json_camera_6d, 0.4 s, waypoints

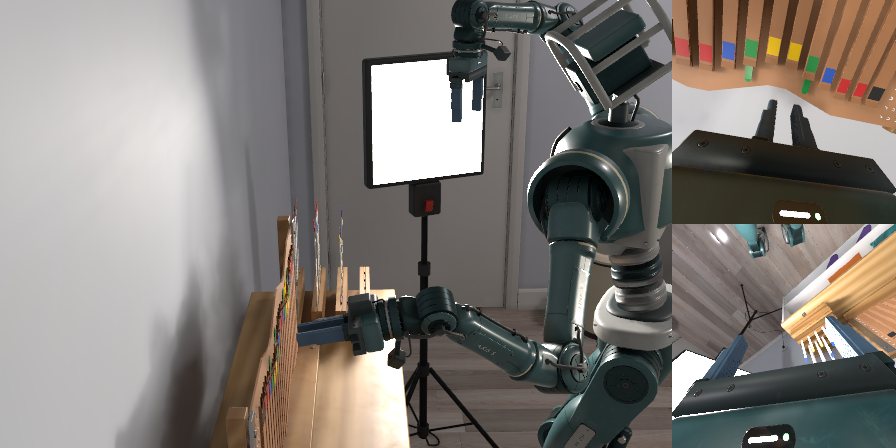R 288 -248 1862, 3 94 35, -49 32 -81, 110. L -48 173 1334, -98 18 8, -2 34 -94, 21. Base. Camera 849, -3 -94 -35
{"right": {"position": [0.288, -0.248, 1.862], "rotation": [0.872, 0.147, -0.468, -0.489, 0.315, -0.813], "gripper": 0.110}, "left": {"position": [-0.048, 0.173, 1.334], "rotation": [0.201, 0.921, 0.335, -0.016, 0.345, -0.938], "gripper": 0.021}, "base": [0.000, 0.000, 0.000]}

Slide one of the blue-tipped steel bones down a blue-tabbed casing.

{"right": {"position": [0.288, -0.249, 1.862], "rotation": [0.872, 0.147, -0.468, -0.489, 0.315, -0.813], "gripper": 0.110}, "left": {"position": [-0.046, 0.059, 1.431], "rotation": [0.202, 0.920, 0.335, -0.018, 0.346, -0.938], "gripper": 0.021}, "base": [0.000, 0.000, 0.000]}
